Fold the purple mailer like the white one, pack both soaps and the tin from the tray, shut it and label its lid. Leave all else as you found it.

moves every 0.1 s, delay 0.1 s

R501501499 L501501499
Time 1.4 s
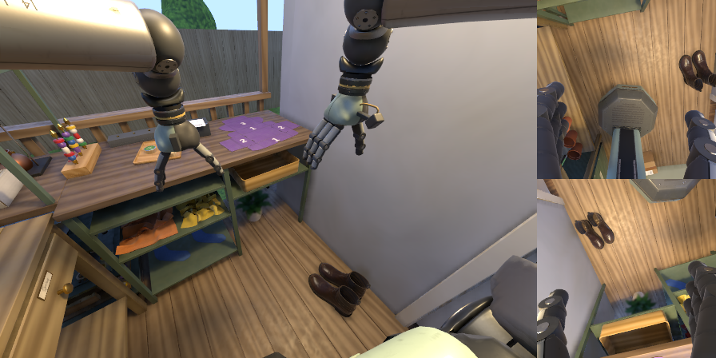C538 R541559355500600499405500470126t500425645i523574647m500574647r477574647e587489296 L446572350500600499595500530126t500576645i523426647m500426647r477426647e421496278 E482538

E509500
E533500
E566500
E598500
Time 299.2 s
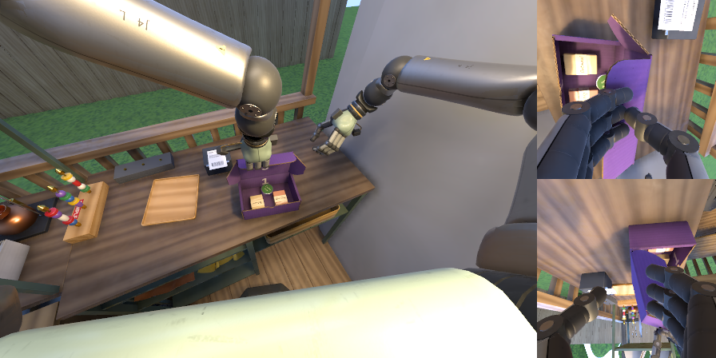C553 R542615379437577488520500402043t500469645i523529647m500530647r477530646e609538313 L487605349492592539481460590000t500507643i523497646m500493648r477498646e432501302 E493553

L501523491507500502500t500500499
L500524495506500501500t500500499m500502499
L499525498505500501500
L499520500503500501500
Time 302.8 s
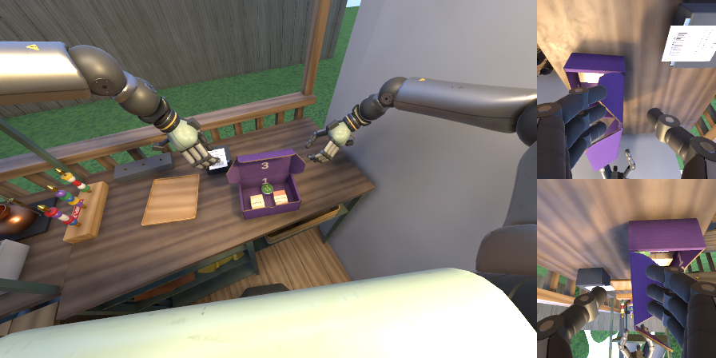C553 R538622376430571489520505402043t500469645i523529647m500530647r477530646e613545312 L449607357542590515478494597045t500532645i523470646m500470647r477471647e378519286 E493553

R496506497501500503500 L489521505500502483500
R497506496501500503500 L494525504502501484500e483537494
R497506497501500502500 L503529502505501485500
R497507497501499502500 L515535499507501487500
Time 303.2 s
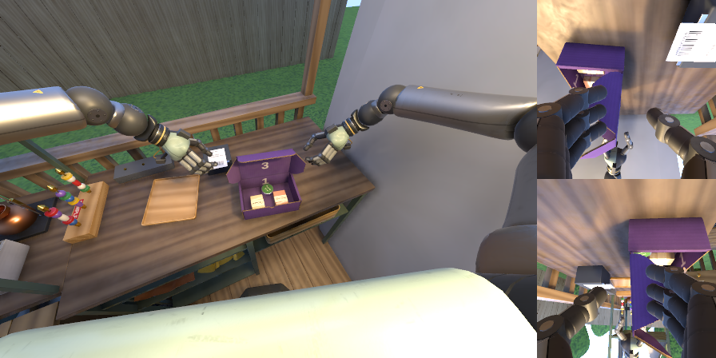C553 R536625375428568490520507402043t500469645i523529647m500530647r477530646e614547311 L447617359563576515480498598044t500532645i523470646m500470647r477471647e369535282 E493553

R497506497 L519533499508500490500
R499503498500500501500 L513519499
hold
hold
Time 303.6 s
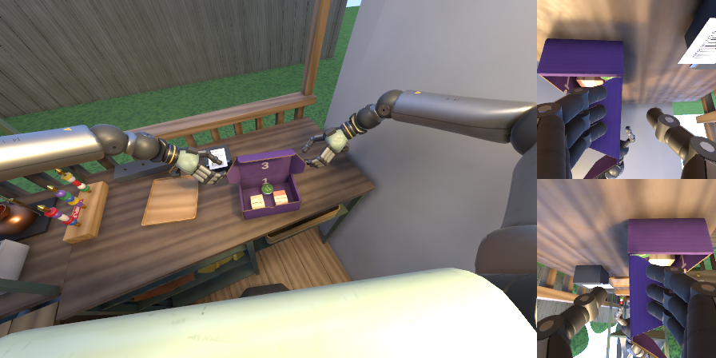C553 R535626375426567490520508402043t500469645i523529647m500530647r477530646e614549311 L453627359571567520480492598044t500532645i523470646m500470647r477471647e367547282 E493553

hold
hold
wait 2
L501500499
hold
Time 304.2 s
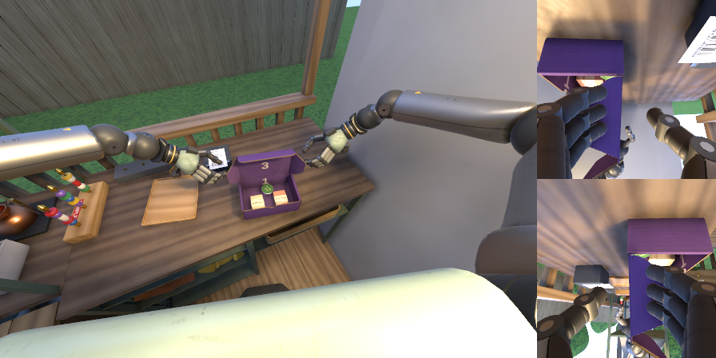C553 R535626375426567490520508402043t500469645i523529647m500530647r477530646e614549311 L453627359571567520479492598044t500532645i523470646m500470647r477471647e366547282 E493553

hold
hold
R495501494 L506501496
R490501489 L513500492500501499500
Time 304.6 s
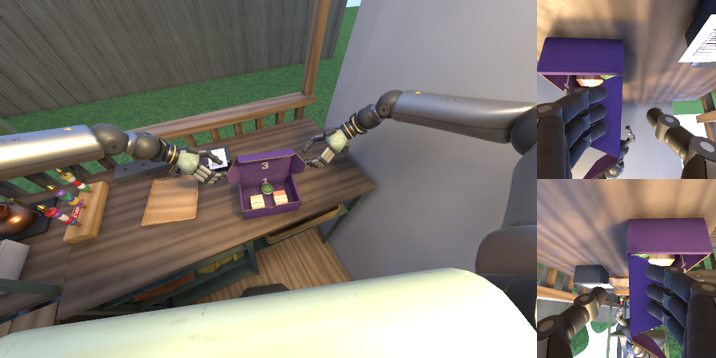C553 R535626374426567490520508402043t500469645i523529647m500530647r477530646e614549311 L453627359571567520479492598044t500532645i523470646m500470647r477471647e366547282 E493553

R488501488 L516500491
R487501489 L516501493
R486501491 L517501496
R486501492r500500501 L516501497
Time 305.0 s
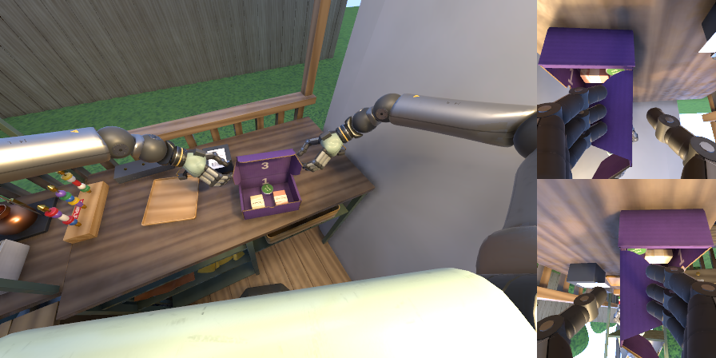C553 R530627370426567490520508402043t500469645i523529647m500530647r477530646e615550310 L460627356572567520480493598044t500532645i523470646m500470647r477471646e367548283 E493553

R491501495 L510501498
hold
Lr500498500
Lr500498501
R498501498 L502501499
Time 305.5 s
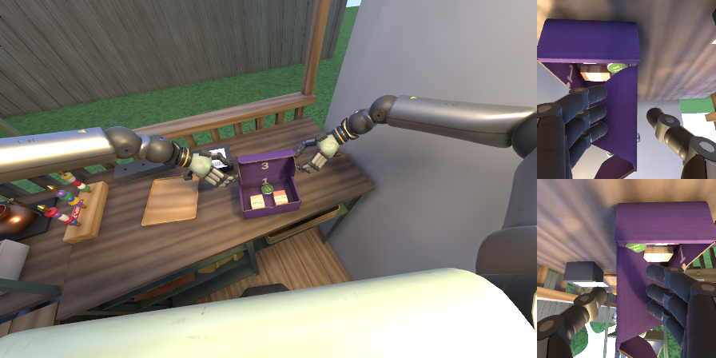C553 R527627368426567490520508402043t500469645i523529647m500530647r477529647e615550310 L463627356572567520480493598044t500532645i523470646m500470647r477472646e368548285 E493553

R491501497 L508501500r500497501
R485500496 L515501502e509494511
R482500497 L518500505e512495514
R482500499r500501500 L517500507
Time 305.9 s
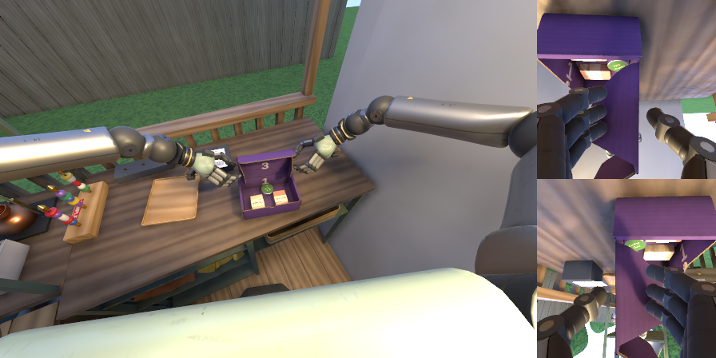C553 R523627368426567490521508402043t500469645i523529647m500530647r477529647e615551311 L467627356572567519480493598044t500532645i523470646m500470647r477471647e370548287 E493553

R488501500 L510501504
hold
R500500499501501500500 Lr500501500
hold
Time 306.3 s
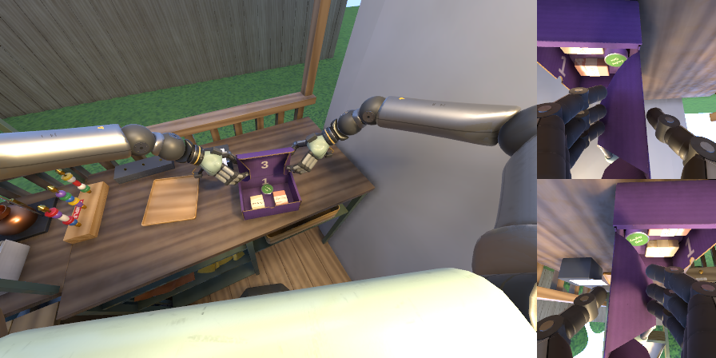C553 R518627368426567490521508402043t500469645i523529647m500530647r477530647e612551313 L471627358572567519481493598044t500532645i523470646m500470647r477469647e373548291 E493553

hold
Rr500499499 Lr500502500
R499501499t500502500i500498500m500498500 Lt500499500i500501500m500503499r500501499
R498501499t500505500i500495500m500495500r500499500 L501500500501500500500t500496500i500505500m500506499
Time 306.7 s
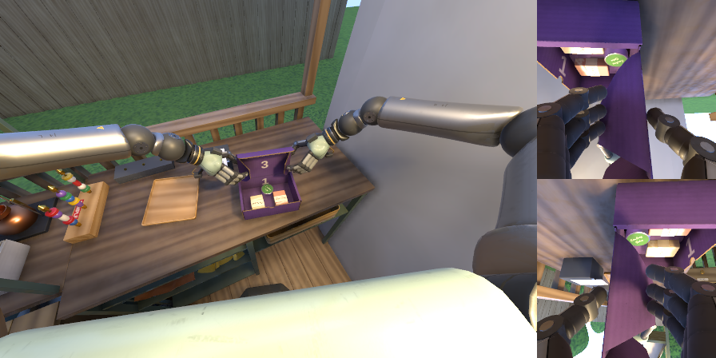C553 R519627368426567491520508402043t500469645i523529647m500530647r477530647e613551312 L471627358572567519480493598044t500532645i523470646m500470647r477469647e373548291 E493553

R496501498r500500501 L503501500
R496501498501500500500t500505500i500495500m500495500 L504501500t500496500i500505500m500505500
R496501498t500499500i500495500m500495500 L504500500501499500500t500501500i500505500m500504500r500499500
R496500498501500501500i500495500m500495500 L503500499i500505500m500504500
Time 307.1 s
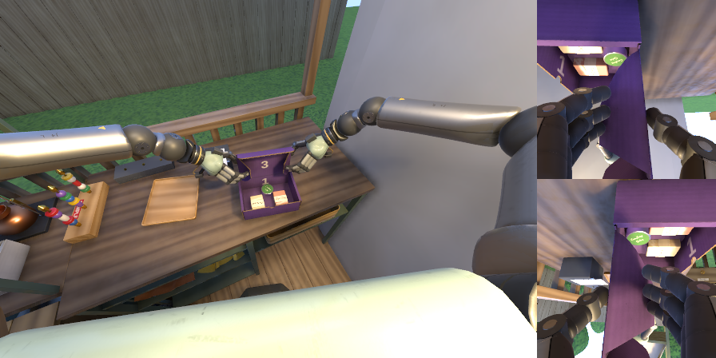C553 R518627368426567491520509402034t500473645i523525647m500525647r477530647e613551312 L472627358572566520481492598036t500529645i523475646m500475646r477469646e373548291 E493553

R496500498i500495500m500495500 L502501499501500501500i500505500m500504500
R497501499502500500500i500495500m500495500 L502501500502500501500i500505500m500504500
R497501500i500495500m500495500 L502501501i500505500m500504500
R498501500501501500500i500495500m500495500 L502501501501500500500i500505500m500504500
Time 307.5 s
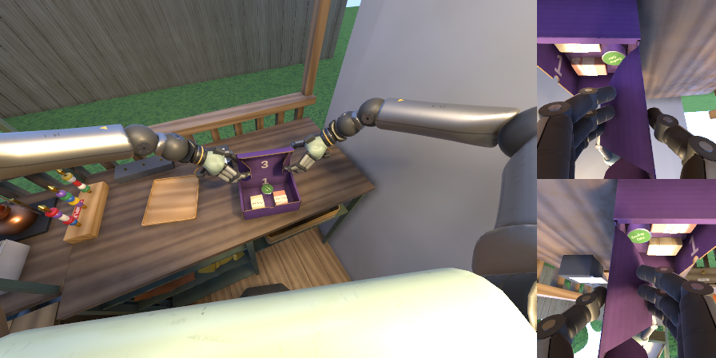C553 R516627367426566492520511403030t500471645i523519647m500519647r477531647e613552313 L473627359571567522480490597033t500530645i523480646m500480646r477468646e374548292 E493553

R497501500501501500500i500495500m500495500r500500499 L503501501501500500500i500505500m500504500
R497501500501500500500i500495500m500501500 L503500501501500500500i500505500m500499500
R497500500502500501500i500495500m500501500 L502500500502500500500i500505500
R497500500i500495500 L502500501i500505500
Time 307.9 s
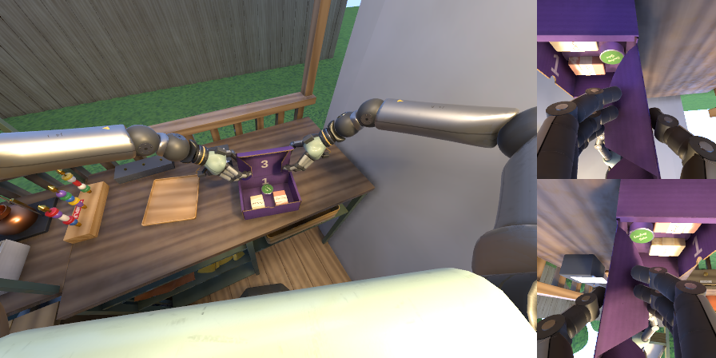C553 R515627368426567493520512403027t500471645i523514647m500515647r477530647e612552313 L474627360571566522480488597030t500530645i523486646m500483646r477468646e374548292 E493553

R497500499501500500500i500495500 L502501501501500500500i500505500
R497501499502500500500i500495500 L502501501502500500500i500505500
R497501500i500495500 Li500505500
Rt500506499i500498499m500497499r500498500 Lt500496499i500502499m500502499r500502500
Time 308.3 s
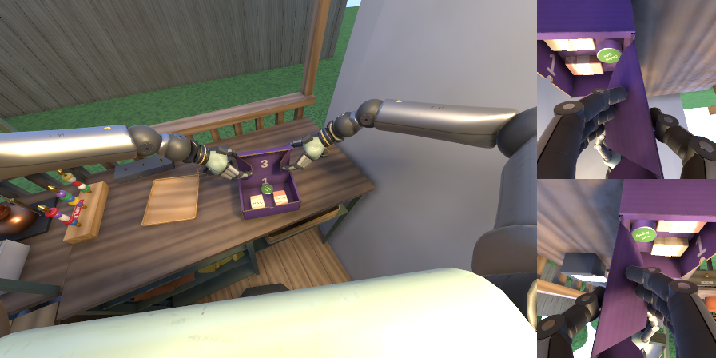C553 R514627368425566495520515403029t500471645i523508647m500517647r477531646e613552313 L475627360571566524481486597032t500530645i523492647m500481646r477468646e375549293 E493553

Lt500494499
Lm500502500
Rt500506499i500497499m500495499r500497500 Lt500495499i500502499m500502500r500502500
Rt500506499i500496499m500494499r500497500 Lt500495499i500503499
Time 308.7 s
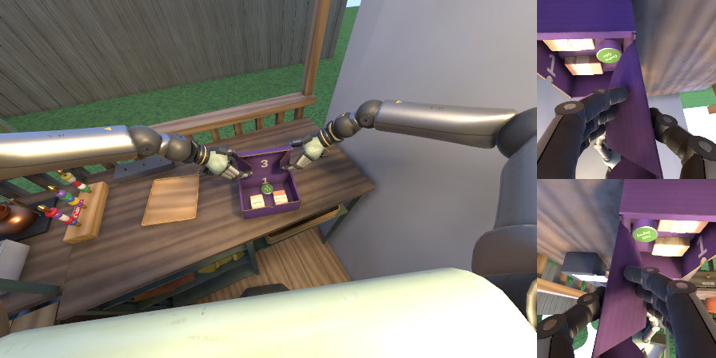C553 R514627368425566495520515403026t500473645i523507646m500517647r477529646e612552313 L475627360571566524480486597030t500528644i523492646m500481646r477470646e375549292 E493553

Rt500507498i500495498m500494498r500496499 Lt500495499m500503499r500502500
Rt500508498i500494498m500494498r500496499 Lt500493499i500506498m500505499r500503500
Rt500508498i500494498m500494499 Lt500492499i500507498m500506499r500504500
Rt500508498i500493498m500495499r500497500 Lt500492498i500508497m500506499r500504499
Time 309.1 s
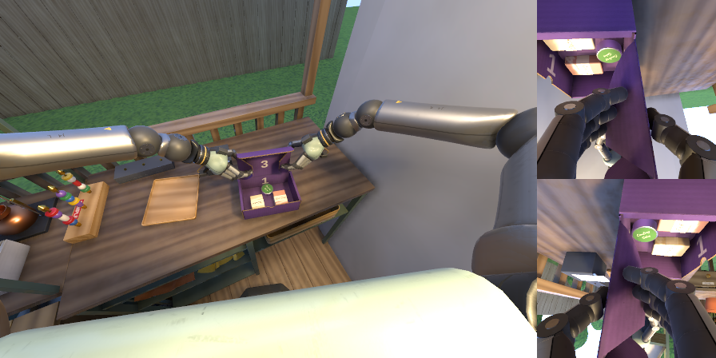C553 R514627368425566495520515403019t500476644i523506646m500514646r477525646e612552313 L475627360571566524480486597026t500526644i523492646m500482646r477472646e375549292 E493553

Rt500509498i500492497m500495499r500497500 Lt500491498i500509497m500505499r500504499
Rt500509497i500491496m500494498r500496499 Lt500491497i500509497m500505499r500505499
Rt500510497i500490496r500496499 Lt500490497i500510497
Rt500510497i500489496m500494499r500496500 Lt500490497i500511496m500504499r500504500
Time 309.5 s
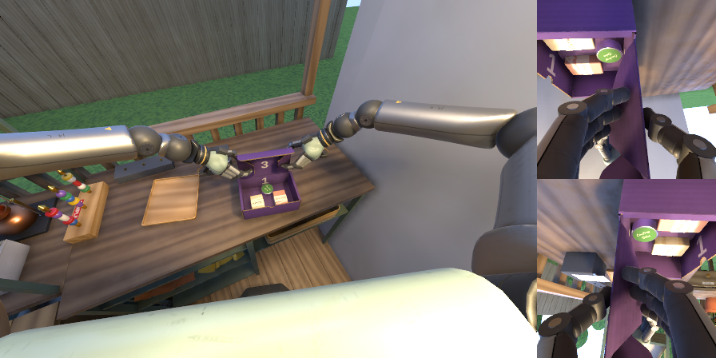C553 R514627368425566495520515403013t500480644i523504646m500510646r477522645e612552313 L475627360571566524480486597016t500521644i523495646m500487645r477476645e375549292 E493553

Rt500510497m500494499r500497500 Lt500490497i500511496m500504499r500504500
Rt500511497i500487495r500497500 Lt500489496i500512495m500505499r500504499
Rt500512496i500486494m500494498r500496499 Lt500489496i500514494r500504499
Rt500512496i500485493r500496499 Lt500488496i500515493m500504499r500504499
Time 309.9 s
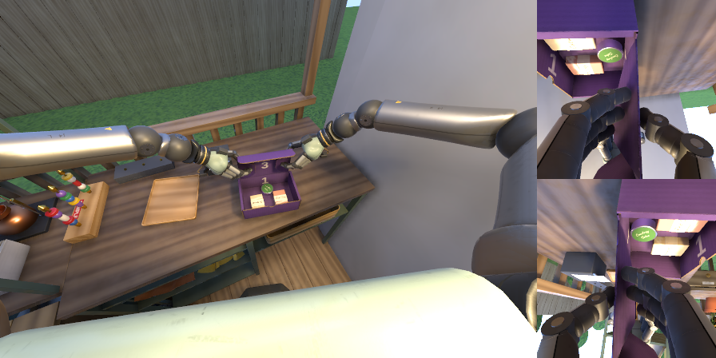C553 R514627368425566495520515403005t500483643i523503647m500507645r477518645e612552313 L475627360571566524480486597009t500518643i523496647m500491645r477481645e375549293 E493553

R501500499t500512495i500484492m500494498r500495499 Lt500488496i500516493m500504499r500504499
Rt500513495i500483491 L499500499m500506498
Rt500514494m500493498r500497499 Lt500488495i500516492m500507498r500504499
Rt500515494i500483491r500497499 L499500499501500501500t500487495i500516492m500507498
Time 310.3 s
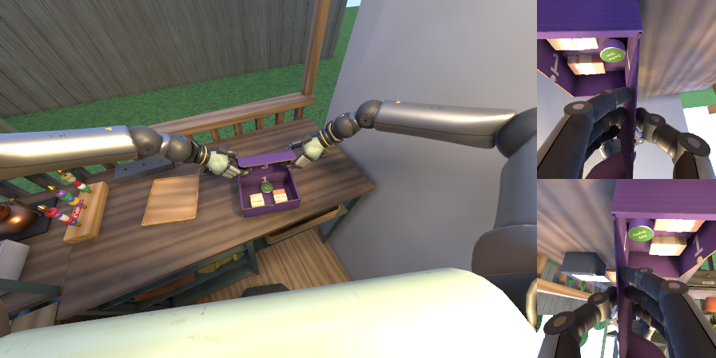C553 R513627368425566495520515403002t500485643i523502647m500505645r477513644e612552313 L476627360571566524480486597003t500515642i523498647m500494644r477485644e375549293 E493553

Rm500492497 Lt500486494i500516491r500503499
Rt500516493i500482490m500491496r500497499 Lt500485494i500517491m500508497r500503500
Lr500503500
R501501498503500500500t500517492i500481490m500490496r500498500 L499502498502500501500t500484493i500518490m500510496
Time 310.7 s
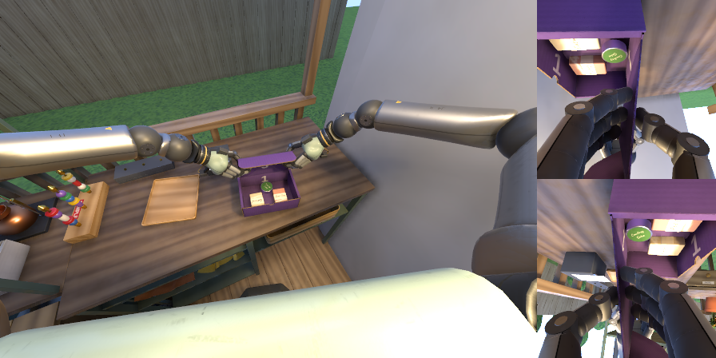C553 R514627368425566495520515403001t500486643i523501647m500505646r477510643e612552313 L476627360571566524480485597002t500514643i523498647m500495645r477488643e375549293 E493553

R502504495508500501500t500518492i500480489m500489496r500497500 L500504495507500502500t500483492r500503499
R503506491512500502500t500519491m500488495r500497499 L501506491512500503500t500482492i500519489m500512495r500503499
R503506489514500503500e515500485 L501506489514500503500
R503507490515500503500t500521490i500479488r500497499e515501485 L501507489515500503500t500480491i500520489r500503499
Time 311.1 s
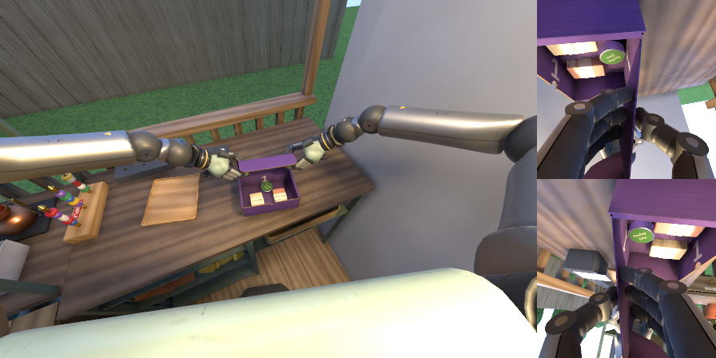C553 R514628366424565501519524405001t500486643i523501647m500505646r477509643e616554309 L476628359570565530481476595001t500514643i523498647m500495645r477490643e373550291 E493553

R503508491515500502500t500522489i500479487m500487494r500496498e514507485 L500508490515500503500t500480490i500520488m500513494r500504499e495504493
R503509491515500502500e514508485 L500509491514500504500
R503509491515500503500t500523488i500478486r500495498e512506486 L501509491514500504500t500478489i500521487m500515493r500505498
R503510491515500503500e510507487 L501510491515500503500
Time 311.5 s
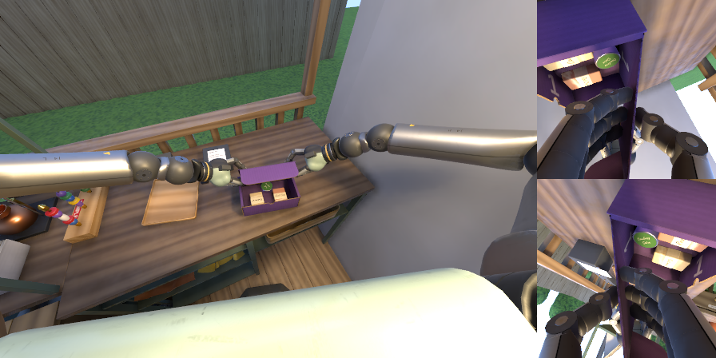C553 R515630363421560514518545412001t500486643i523501647m500504646r477509643e622556303 L477630355567560544482456588001t500514643i523499647m500495645r477491643e371553289 E493553

R503510492515500503500e510509486 L500510492515500503500
R503510492515500502500 L500510492515500504500
R503511492515500502500 L500510492515500504500
R503509493513501502500 L500509493512499503500e497519493
